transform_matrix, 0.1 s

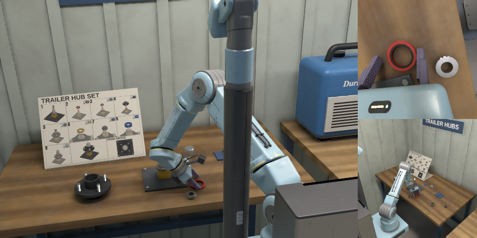R 478 160 18, -8 -61 -79, -99 13 0, 72. Base. Camera -688 385 791, 91 -13 -39, -16 -99 -4
matrix: -0.101 -0.991 -0.085 0.478 -0.779 0.132 -0.613 0.160 0.619 0.004 -0.786 0.018; gripper: 0.072
base: 0.000 0.000 0.000

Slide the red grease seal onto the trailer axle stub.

matrix: -0.102 -0.991 -0.084 0.478 -0.780 0.132 -0.612 0.160 0.617 0.003 -0.787 0.017
